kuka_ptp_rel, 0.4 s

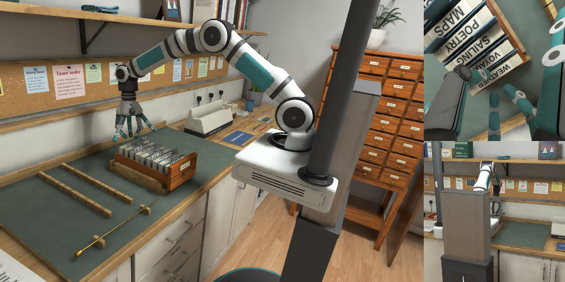R joints -8 49 72 5 66 7, 681 114 963, -14 7 -99, 99 -2 -14, 31, tips 0 -23 147, 112 -36 130, 13 19 146, -14 19 146, -106 -34 135. Torso joints 722. Base. Camera -107 855 1410, 44 -81 -39, -85 -51 10

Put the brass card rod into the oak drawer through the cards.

PTP_REL {A1 -1.55, A2 2.01, A3 -4.17, A4 -1.30, A5 -0.08, A6 25.31}
GRIP(31.4)
SET_index({index_x -1.0, index_y 0.5, index_z 0.0})
